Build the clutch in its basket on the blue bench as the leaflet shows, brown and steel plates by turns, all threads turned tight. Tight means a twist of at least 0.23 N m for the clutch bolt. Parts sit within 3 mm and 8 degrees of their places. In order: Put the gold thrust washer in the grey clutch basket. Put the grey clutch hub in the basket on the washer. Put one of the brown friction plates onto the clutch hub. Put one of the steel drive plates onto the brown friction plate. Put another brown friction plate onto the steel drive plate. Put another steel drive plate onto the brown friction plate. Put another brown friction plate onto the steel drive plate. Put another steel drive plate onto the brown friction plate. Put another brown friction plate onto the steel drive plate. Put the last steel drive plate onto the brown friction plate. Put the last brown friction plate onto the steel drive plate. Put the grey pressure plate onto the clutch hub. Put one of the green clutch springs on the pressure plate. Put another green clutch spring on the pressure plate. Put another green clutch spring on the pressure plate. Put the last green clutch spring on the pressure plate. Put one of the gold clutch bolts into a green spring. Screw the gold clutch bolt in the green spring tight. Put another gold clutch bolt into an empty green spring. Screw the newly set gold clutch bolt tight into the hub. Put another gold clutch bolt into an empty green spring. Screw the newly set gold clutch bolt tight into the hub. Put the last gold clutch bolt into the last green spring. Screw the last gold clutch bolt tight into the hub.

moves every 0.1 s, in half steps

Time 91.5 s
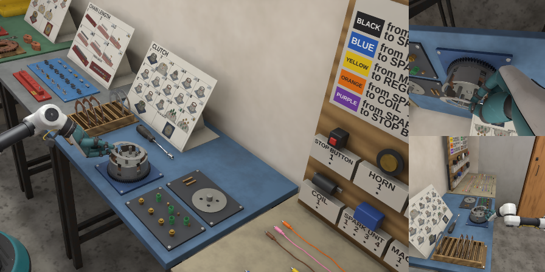C534 R437722547600502503498599511000t515541624i517553625m507545562r490543556l478542551e328703499

R501524503516502489500
R498520503508500495500
R496516502
R497514501
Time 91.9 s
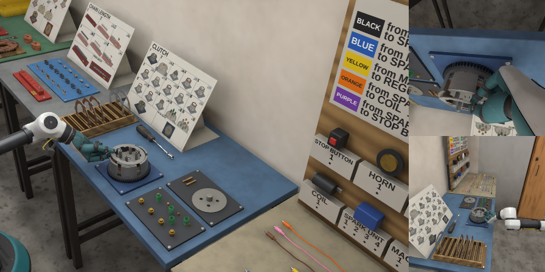C534 R437726547600498503501599517000t515541625i517552625m507545562r490543556l478542551e326704499

R499516502
R501514503t503514495
R501512503
R499512502
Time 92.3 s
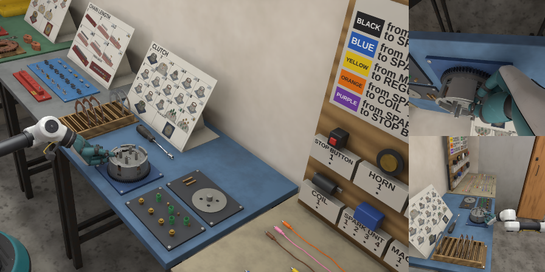C534 R437730547600499503501599517000t515541624i517552625m507545562r490543556l478542551e325705500

R498512503
R498510503
hold
hold
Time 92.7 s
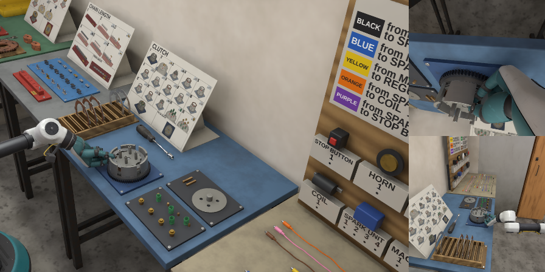C534 R437731547600498503501599517000t515541625i517552625m507545562r490543556l478542551e324705501

hold
hold
R499498502t502507498i501496499
Rt500501500i500501500
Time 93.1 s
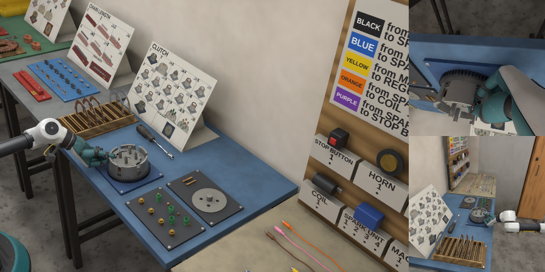C534 R437731547600498503501599517000t515540625i517552625m507545562r490543556l478542551e324705501

R499498502t500498500i500502500
R497498501t500498500i499503500
R488498500
R478498498
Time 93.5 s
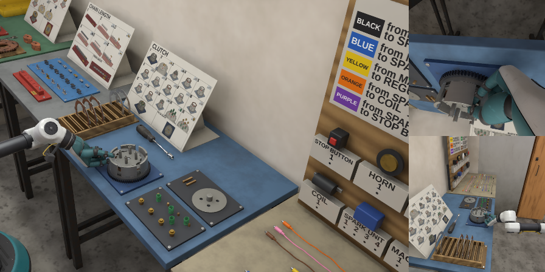C534 R436731547600499503501599517000t515537625i517553625m507545562r490543556l478542551e324705500

R469498497
R467494496t501496499i500505500m500500501r500500501l500500501
R473476497i499505500m500499505r500500503l500498504
R485456502500502500500t500497499m500499504r500499504l500499503
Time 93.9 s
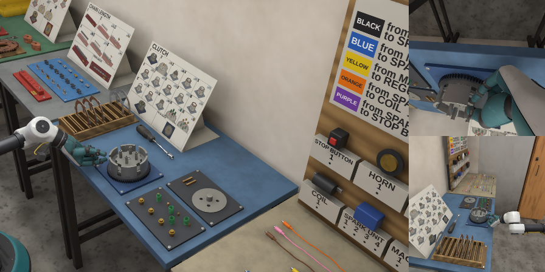C534 R430728546600499503501599517003t516534624i516559625m507544566r490542558l478541553e320705496

R495436511500506504500m500499507r500498507l501498505
R502428523497514512500l500500503
R508440543494526525500m499501504r500501503l500500502
R512458562492536535500m499500502r500500502l501500502
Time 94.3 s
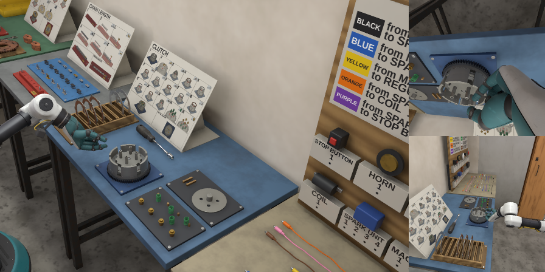C534 R430717551599511490491599515003t515534624i516560625m506544571r490541564l478540557e326706505

R514468575494544539500m500500502
R513468580498548541500m500500502
R511470580506552539500m500500502r500499501l500500501
R507472575516558531500l500499501
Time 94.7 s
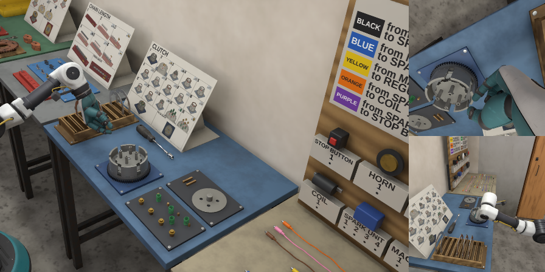C534 R433712566582537457470593523003t515534624i516560625m506544574r490540566l478540559e339701543

R503476570523562524500
R502476568528562520500
R500478564529562518500
R495478556529562514500
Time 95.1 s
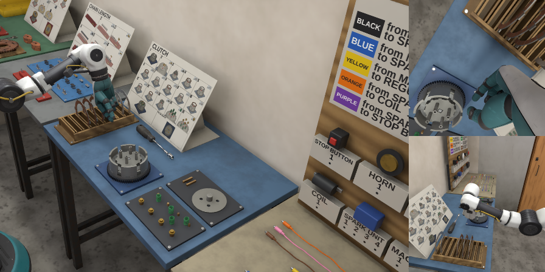C534 R432709579550558435475581553003t515534624i516560625m506544574r490540566l478539559e351684562

R491482551530562512500
R491482548531564510500
R488482545533564511500
R484482540533562511500
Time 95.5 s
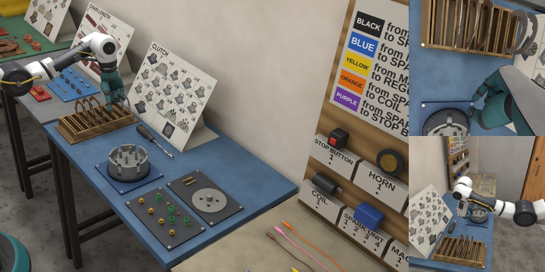C534 R429707589514575436499565576003t515534624i516560625m506544574r490540566l478539559e357672568

R480484535536562511500
R477486533536562511500
R473486531537560512500
R468488527539558513500
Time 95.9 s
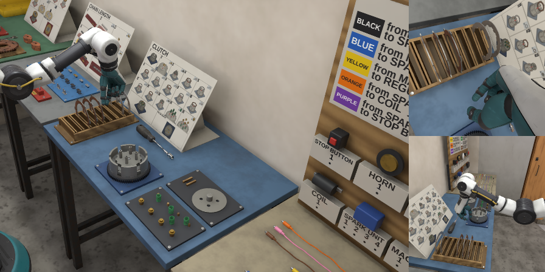C534 R423705597482589459530545584003t515534624i516560625m506544574r490540566l478539559e359673564

R464490522542556512500
R460490518544554513500
R457492515548552514500
R452494512552546514500
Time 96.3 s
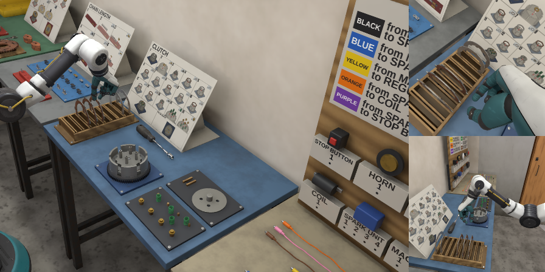C534 R415704602465594500558522578003t515534624i516560625m506544574r490540566l478539559e357685549

R447496509554542515500
R445496505555538514500
R453508503549530512500
R471532498534520510500
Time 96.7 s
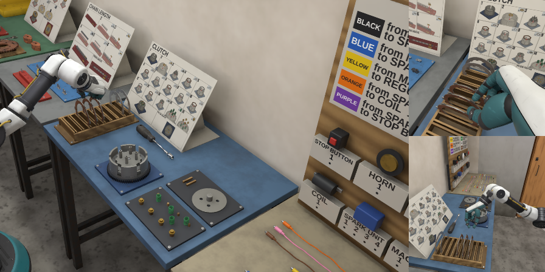C534 R405705604462583540575502566003t515534624i516560625m506544574r490540566l478539559e349696523

R489546495518512505500
R499548494
R502534497
R499516497502500501500
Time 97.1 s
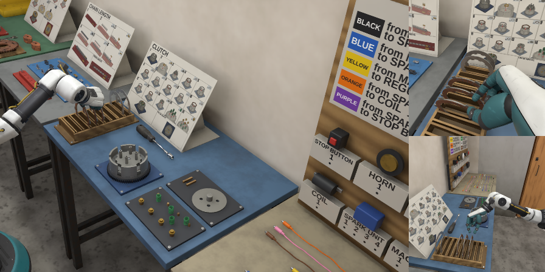C534 R405714603462580546577500564003t515534624i516560625m506544574r490540566l478539559e345699517

hold
R498496499500500500500
hold
R495502504
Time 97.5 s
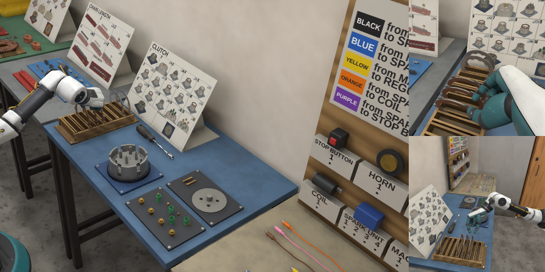C534 R405714603462580546577500564003t515534624i516560625m506544574r490540566l478539559e345698516

R487514509498500499500
R483520513
R484522514
R488516511
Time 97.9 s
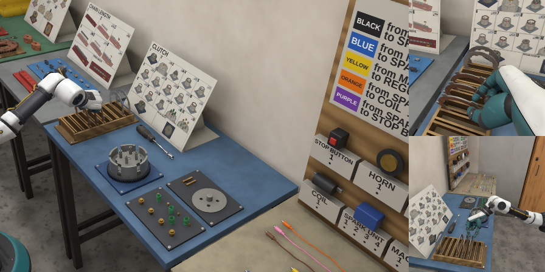C534 R402718606462580546577500564003t515534624i516560625m506544574r490540566l478539559e342701519

hold
hold
hold
Rt500503500i501496500
hold
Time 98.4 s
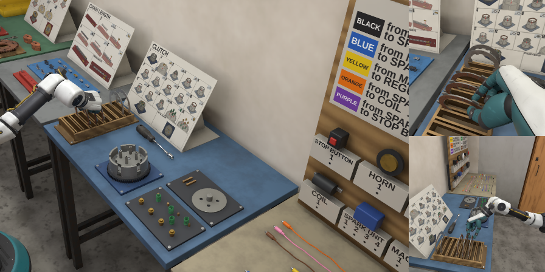C534 R402719606462580546577500564001t515535624i516558625m506544574r490540566l478539559e341702519

Rt500503500i500496500
Rt500503500i500496500
Ri500496500
Rt500503500i501496500
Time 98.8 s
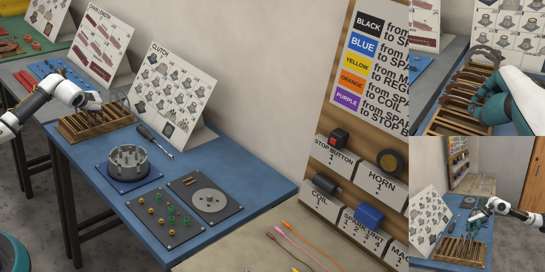C534 R402719606462580546577500564000t515538624i516554626m506544574r490540566l478539559e341702519

Rt500499500i500498500
Rt500504499i501496498m500500499r500501499
Rt500508497i501492496m500500497r500500497l501500498
Rt501510497i502492497
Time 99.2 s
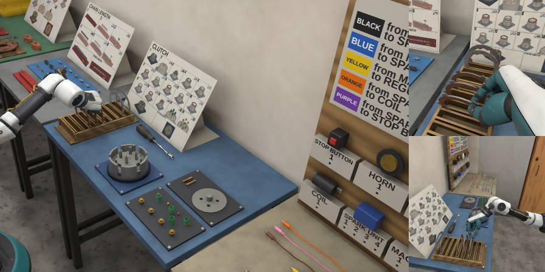C534 R402719606462580546577500564000t515539624i517552625m506544572r490540564l479539558e341702519

Rm500500497r500500497l501501497
Ri501492497m500500497r500500497
Rm500500497r500500497l501500498
Rm500500497r500500497l500500498
hold
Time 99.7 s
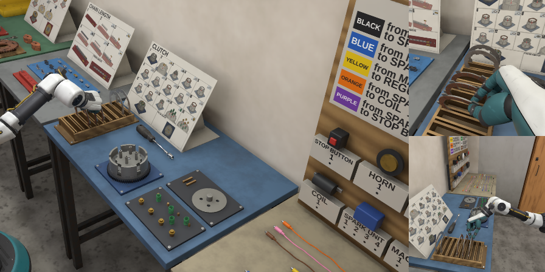C534 R402719606462580546577500564000t515539624i517553625m506544567r490540560l479540554e341702519

R497488501m500500497r500501497l500500498
R497472501
R497454501m500500497r500501498l500501498
R497442501
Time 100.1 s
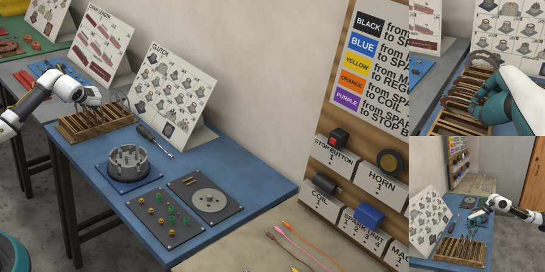C534 R402713606462580546577500563000t515539624i517553625m506544564r490541557l478540552e342701519

R499436502
R499434502m500501499r500501499l500501499
R499424502500498500500
R500406500498496499500
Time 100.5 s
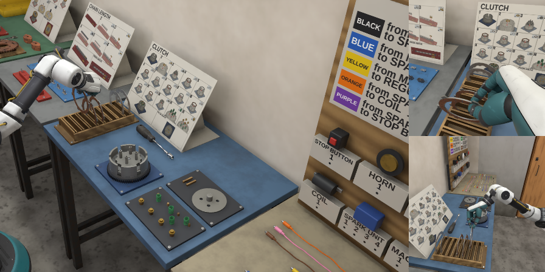C534 R402698606462580545577500564000t515539624i517553625m506545563r490542556l478541551e348697519

R511416502489488498500r499501499
R528448504477476492500
R541480507469466490500
R545498507464460489500
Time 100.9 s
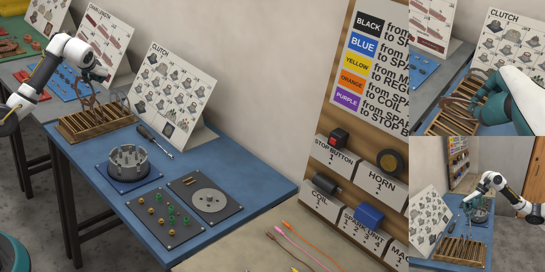C534 R409690606460589524564508576000t515539624i517552625m506545563r489542556l478541551e357689533

R546506506463458488500
R544510505464458486500
R539510501465458485500
R537508498467456481500
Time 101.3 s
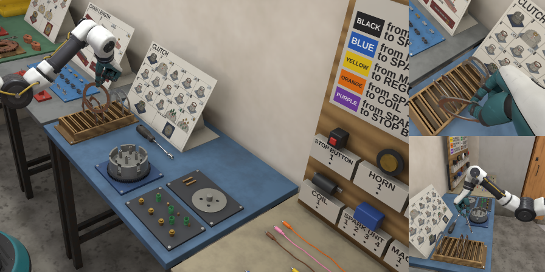C534 R419692605466593489539525588000t515539624i517552625m506545563r489542556l478541551e362675554

R532508494470454481500
R531510492471452482500
R530512490471452482500
R530512490472452480500
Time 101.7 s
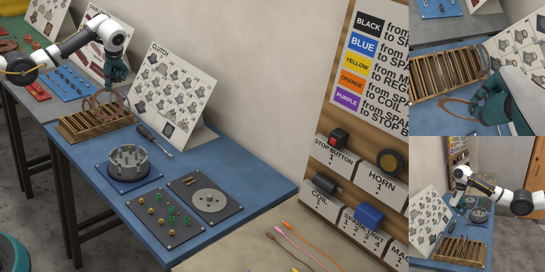C534 R427695603487591461512541591000t515539624i517552625m506545563r489542556l478541551e364661567

R527512487474454481500
R523510482477452481500
R521510478479450482500
R518512476479450482500
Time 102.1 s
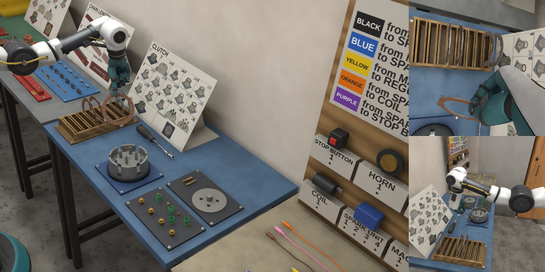C534 R434698598514583447487555582000t515539624i517552625m506545563r489542556l478541551e363655572

R514512474479450482500
R514514471477450483500
R514510466477450483500
R510510461480450483500
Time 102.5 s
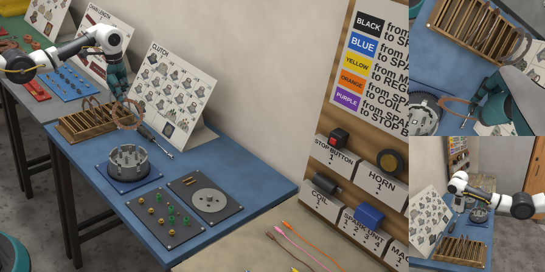C534 R439701592544571445467570564000t515539624i517552625m506545563r489542556l478541551e360662572

R505512458480452483500
R504512453479452482500
R503512450479452482500
R502514444480452480500
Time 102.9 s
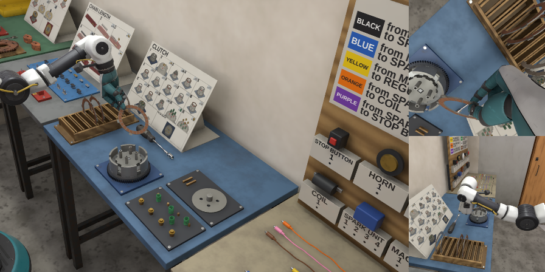C534 R441703582571556457459582539000t515539624i517552625m506545563r489542556l478541551e355678564

R496514438479452477500t502509497r500501500
R494514432478452474500
R490514423479454473500
R485514415481456471500
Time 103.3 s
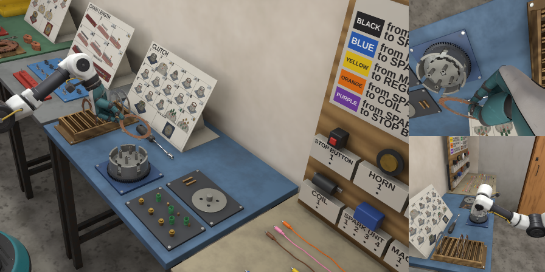C534 R441706568591536478466593513000t515539624i517552625m506545563r490543556l478542551e347695547

R480516409484460469500
R477514410488464466500
R475514416492470469500
R479526437494478475500
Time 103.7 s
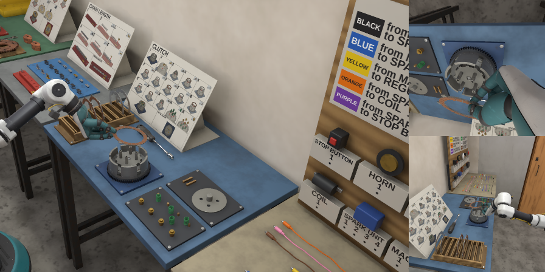C534 R437709550599513500487599499000t515539624i517552625m506545563r490543556l478542551e337703513

R485538460496484483500
R492540483
R498534496
R499520502
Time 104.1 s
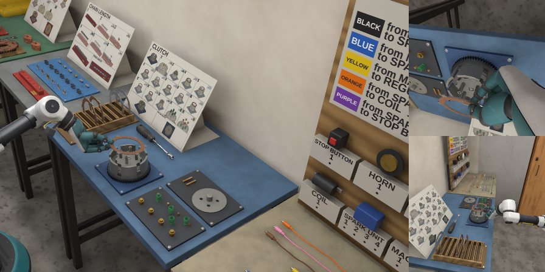C534 R436717547600508504492600498000t515539624i517552625m506545563r490543556l478542551e331703501

hold
hold
R499498502
R501510503504502500500
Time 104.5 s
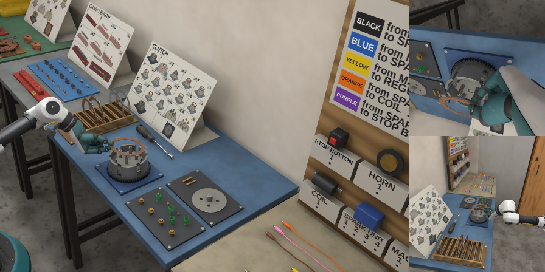C534 R436718547600508504492600498000t515539624i517552625m506545563r490543556l478542551e330703501

R502524504509502501500
R501530503509502501500
R498528503509502501500
R498520503
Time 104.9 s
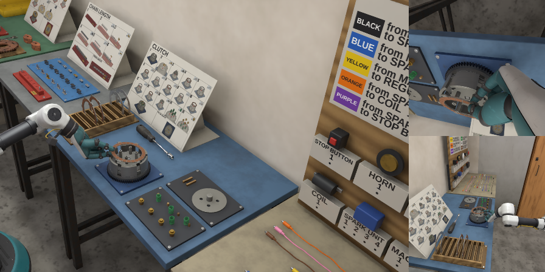C534 R437725547600509503491599505000t515539624i517552625m506545563r490543556l478542551e329704502

R499516502
R499512502
R499514502t502509497i501493498
R499514502
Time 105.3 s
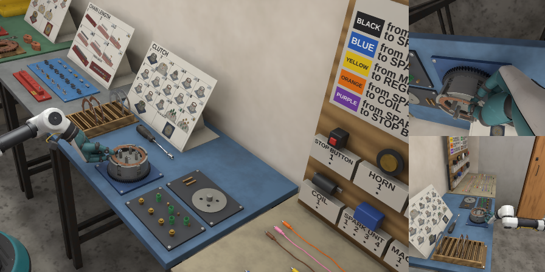C534 R437728547600509503491599505000t515539624i516553625m506545563r490543556l478542551e328705503

R499514502
R497512501
R497508501
R499502502
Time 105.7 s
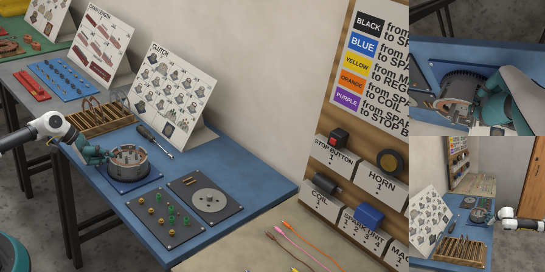C534 R437731547600509503491599505000t515539624i516552625m506545563r490543556l478542551e327705504

R499500502
hold
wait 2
R499494502t502505499i501496499
Rt501500500i500499500
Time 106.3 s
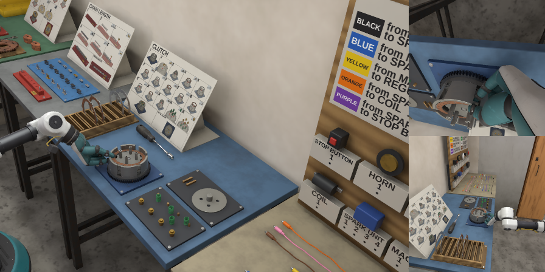C534 R437731547600509503491599505000t515539624i517553626m506545563r490543556l478542551e327705504

R499494502t500499500i500501500
R497494501t500499500
R488496500
R478496498
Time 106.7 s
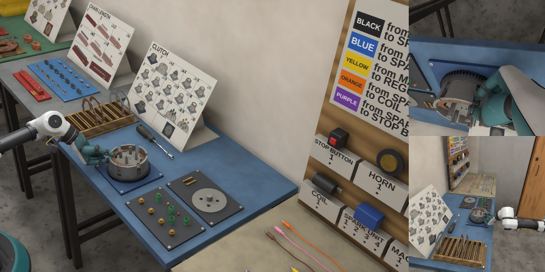C534 R436730547600509503491599505000t515537624i516554626m506545563r490543556l478542551e326705503

R469496497
R469494497t500497499i499503499
R476480497i499504499
R484460499t500498500i499505500m500500502r500499502l500499501
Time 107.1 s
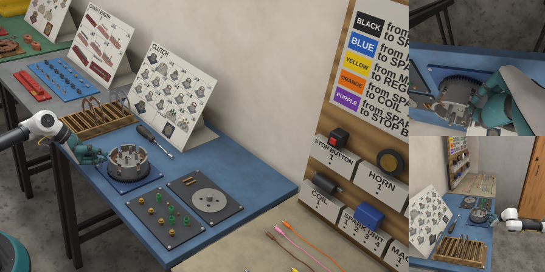C534 R430729546600509503491599505000t515536623i516556625m506545563r490543556l478542551e323705499

R495438511501504503500t500499501m500501504r500500504l500499504
R503428528502508508500m500500505r500499504l500499503
R512434560504514519500i500501500m500499507r501497504l501499505
R518448587510522530500t500499500m500499504r500498504l501500503
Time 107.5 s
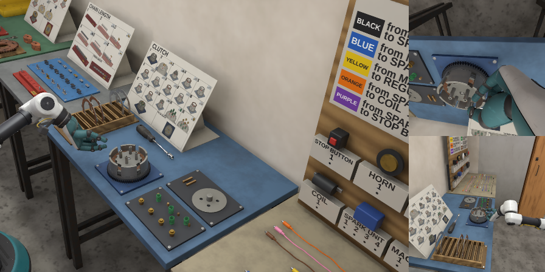C534 R430717551599516498485599508003t515534624i516559625m506545569r490541561l478540555e329705507

R520458607517532532500m500500502r500499505l500500503
R518464613525538528500m500500502l500500502
R515468611533544523500
R512470605540550519500m500500502r500500501
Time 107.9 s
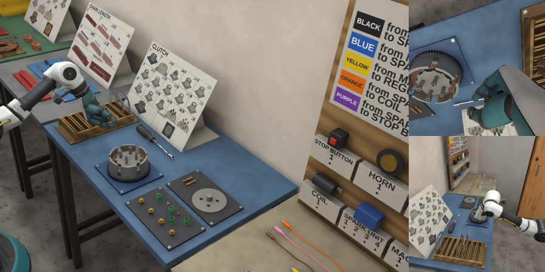C534 R434710573590538478470590531004t515534624i516560625m506544572r490540565l478540559e340701543

R508474595540554511500m500500502
R505476589541558507500l501499501
R503480585537558505500
R502480582538558503500
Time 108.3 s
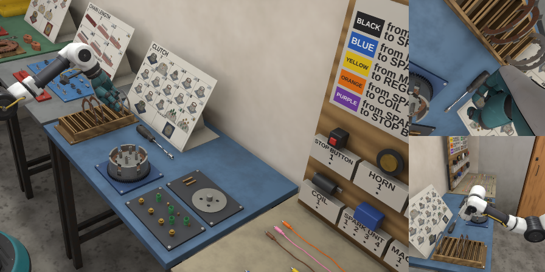C534 R436707591573553457484575565003t515534624i516560625m506544574r490540566l479539559e345690562

R500480578537558502500
R497482572536560504500
R495482568536560506500
R494482565536558506500
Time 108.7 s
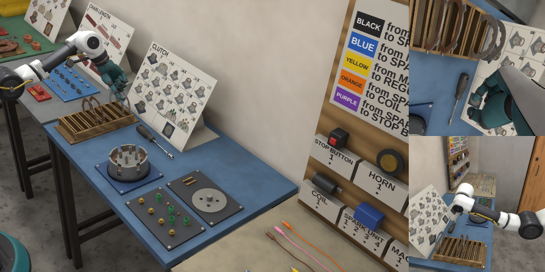C534 R435704607549568445515555582003t515534624i516560625m506544574r490540566l479539560e348678574

R493482560540558509500
R491484556541554510500
R489486555545554512500
R487486554546552513500
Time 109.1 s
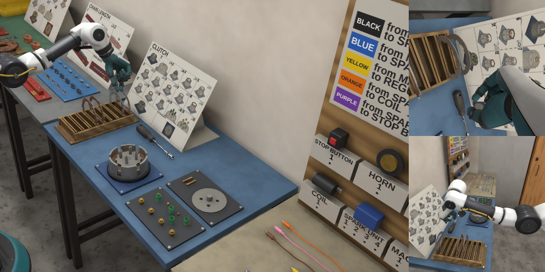C534 R433702620521586454546533583003t515534624i516560625m506544574r490540566l479539560e350670579

R486486548550546515500
R485488542553540517500
R482490536555536518500
R480494535553534517500
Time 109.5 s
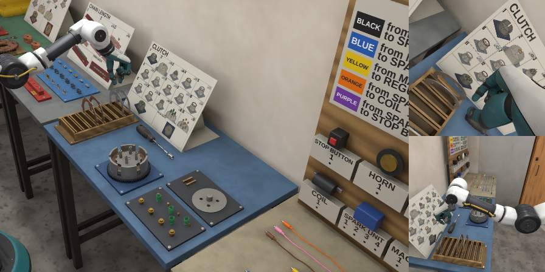C534 R429701630499599486568511573003t515534624i516560625m506544574r490540566l479539560e350672577

R485512528542526512500
R489532517528518508500
R494542506514508504500
R497540501
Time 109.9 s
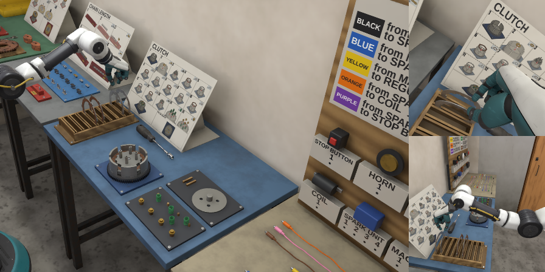C534 R427707635492599509577501564003t515534624i516560625m506544574r490540566l479539560e348679573

R498524499
hold
hold
R496496500
hold
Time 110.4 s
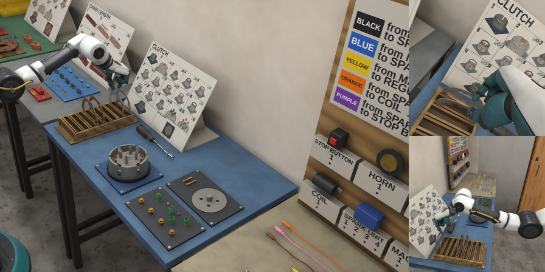C534 R427710635492599509577500564003t515534624i516560625m506544574r490540566l479539560e348680572

hold
hold
R496496500
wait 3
R496504500
R494512501503502499500
R494520501
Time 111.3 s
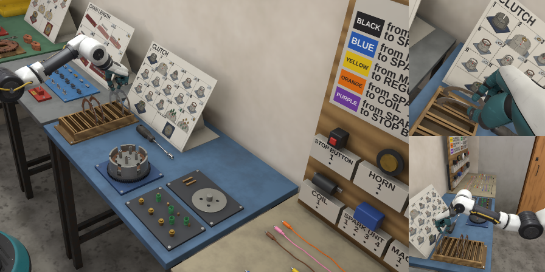C534 R427712635492599509577500564003t515534624i516560625m506544574r490540566l479539560e347681572

R494524501
R494522501
R496514502
R497506501
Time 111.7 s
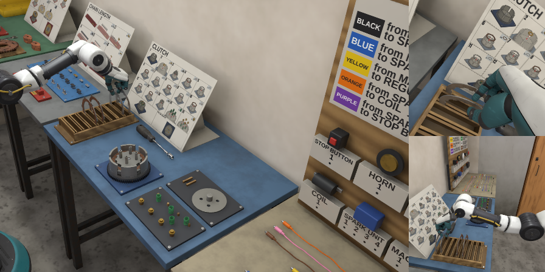C534 R426717636492599510577500564003t515534624i516560625m506544574r490540566l479539560e346682571

hold
hold
Rt500505500i500496500
hold
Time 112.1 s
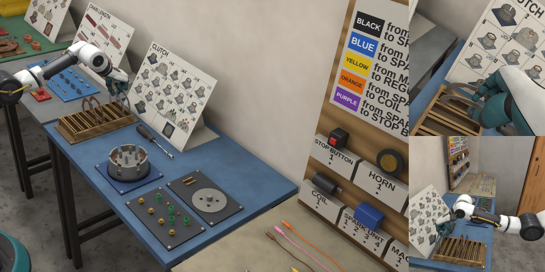C534 R426717636492599510577500564000t515536624i516558625m506544574r490540566l479539560e346682571

Ri500496500
Rt500504500i500496500
Rt500504500i500496500
Rt500504500i501495500
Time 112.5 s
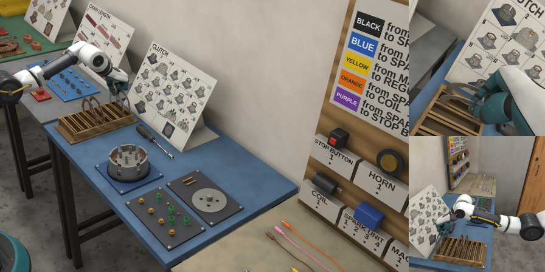C534 R426717636492599510577500563000t515540625i516554626m506544574r490540566l479539560e346682571

Rt500502499i500497499
Rt501507497i502492497m500500498r500500498l500500498
Rt501512495i502488495m500500497r500500497l501500497
Rm500500497r500500497
Rt501513495i502488495m500500497r500500497l501501497
